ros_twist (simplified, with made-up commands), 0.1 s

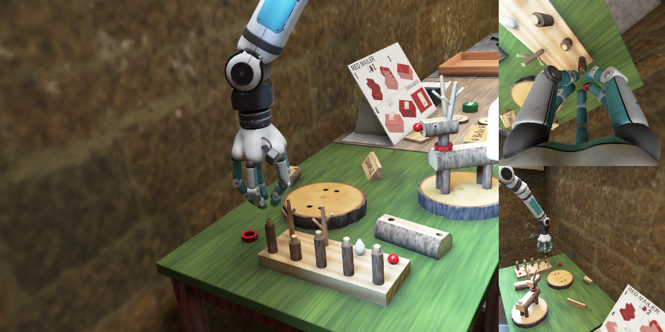R 556 192 151, 0 0 -100, 100 -5 0, 23, tips 0 -20 147, 19 -6 146, 11 16 146, -12 16 147, -19 -6 147. Base. Camera 33 832 544, 61 -70 -36, -78 -61 -13

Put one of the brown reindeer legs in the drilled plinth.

twist: {linear: {x: 0.001, y: 0.005, z: -0.118}, angular: {x: 0.00, y: 0.00, z: 0.00}}
gripper: {position: 0.023}
thumb: {thumb_x: 0.000, thumb_y: 0.000, thumb_z: 0.000}
index: {index_x: 0.000, index_y: 0.000, index_z: 0.000}
middle: {middle_x: 0.000, middle_y: 0.000, middle_z: 0.000}
ring: {ring_x: 0.000, ring_y: 0.000, ring_z: 0.000}
little: {little_x: 0.000, little_y: 0.000, little_z: 0.000}
cmd_vel: {linear: {x: 0.000, y: 0.000}, angular: {z: 0.00}}
